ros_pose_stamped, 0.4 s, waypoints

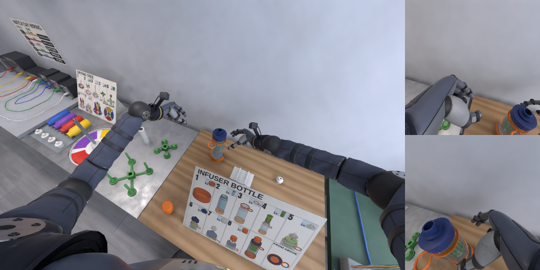R 633 -36 154, 0 74 -67, 99 -11 -13, 88, tips 15 -5 124, 24 98 125, 6 98 125, -10 40 66, -22 39 60. L 622 200 274, 18 -64 -75, -97 -26 -1, 16, tips 15 -25 125, 15 -68 126, 6 -43 74, -10 -41 66, -21 -39 60. Base. Camera 126 15 752, 65 13 -75, 20 -98 0
right_pose: {position: {x: 0.6328, y: -0.0365, z: 0.1539}, orientation: {x: -0.699, y: -0.590, z: -0.259, w: 0.311}}
right_gripper: {position: 0.0883}
right_thumb: {thumb_x: 0.0151, thumb_y: -0.0050, thumb_z: 0.1241}
right_index: {index_x: 0.0237, index_y: 0.0984, index_z: 0.1254}
right_middle: {middle_x: 0.0058, middle_y: 0.0981, middle_z: 0.1252}
right_ring: {ring_x: -0.0097, ring_y: 0.0402, ring_z: 0.0658}
right_little: {little_x: -0.0216, little_y: 0.0389, little_z: 0.0596}
left_pose: {position: {x: 0.6223, y: 0.2001, z: 0.2739}, orientation: {x: 0.741, y: -0.568, z: 0.285, w: 0.215}}
left_gripper: {position: 0.0161}
left_thumb: {thumb_x: 0.0149, thumb_y: -0.0247, thumb_z: 0.1248}
left_index: {index_x: 0.0152, index_y: -0.0685, index_z: 0.1255}
left_middle: {middle_x: 0.0061, middle_y: -0.0433, middle_z: 0.0742}
left_ring: {ring_x: -0.0101, ring_y: -0.0406, ring_z: 0.0656}
left_little: {little_x: -0.0211, little_y: -0.0390, little_z: 0.0598}
base: {forward: 0.0000, left: 0.0000, turn_left: 0.000}

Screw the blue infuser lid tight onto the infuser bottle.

right_pose: {position: {x: 0.6353, y: -0.0371, z: 0.1238}, orientation: {x: -0.572, y: -0.627, z: -0.344, w: 0.401}}
right_gripper: {position: 0.0884}
right_thumb: {thumb_x: 0.0150, thumb_y: -0.0054, thumb_z: 0.1241}
right_index: {index_x: 0.0237, index_y: 0.0985, index_z: 0.1254}
right_middle: {middle_x: 0.0058, middle_y: 0.0983, middle_z: 0.1252}
right_ring: {ring_x: -0.0096, ring_y: 0.0401, ring_z: 0.0654}
right_little: {little_x: -0.0213, little_y: 0.0389, little_z: 0.0591}
left_pose: {position: {x: 0.6225, y: 0.2006, z: 0.2737}, orientation: {x: 0.741, y: -0.568, z: 0.285, w: 0.215}}
left_gripper: {position: 0.0160}
left_thumb: {thumb_x: 0.0150, thumb_y: -0.0248, thumb_z: 0.1248}
left_index: {index_x: 0.0151, index_y: -0.0684, index_z: 0.1255}
left_middle: {middle_x: 0.0057, middle_y: -0.0435, middle_z: 0.0739}
left_little: {little_x: -0.0215, little_y: -0.0391, little_z: 0.0592}
